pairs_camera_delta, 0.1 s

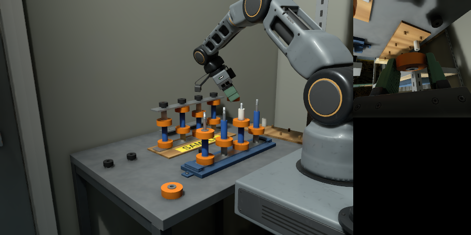R 212 -83 1084, 56 82 14, 12 -25 96, 47. Base. Camera 1182, -3 -97 -25

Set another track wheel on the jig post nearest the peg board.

position x=+0 y=-7 z=-57 rotation rx=+0.0 ry=+14.6 rz=+3.5 grip=-10 | base forward=+0 left=+0 turn_left=+0.0
